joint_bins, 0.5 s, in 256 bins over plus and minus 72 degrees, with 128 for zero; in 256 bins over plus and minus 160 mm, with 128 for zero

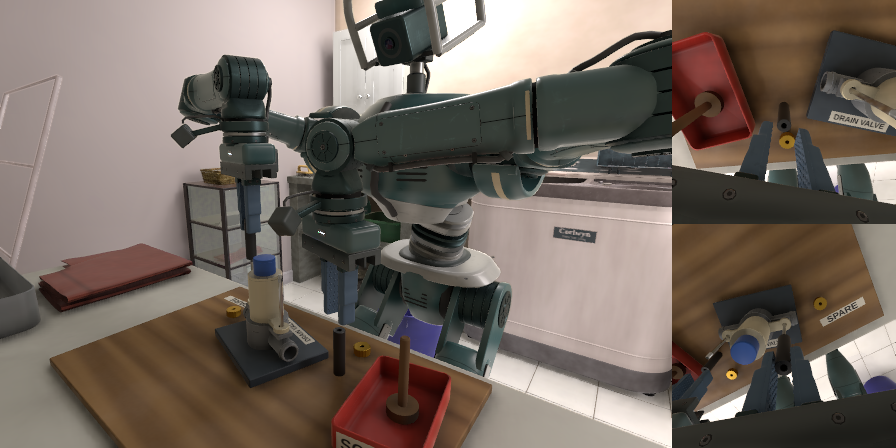R joints 108 23 -95 101 -73 89 -91, 413 -42 998, 0 0 -100, -21 -98 0, 15. L joints 101 40 -102 115 -84 82 -119, 396 132 908, -1 0 -100, -22 -97 0, 25. Torso joints 337. Base. Camera 714 437 1125, -70 -68 -23, -70 72 0

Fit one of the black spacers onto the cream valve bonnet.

119 128 122 132 118 120 130 1 127 128 127 128 126 127 128 58 128 128 128 128
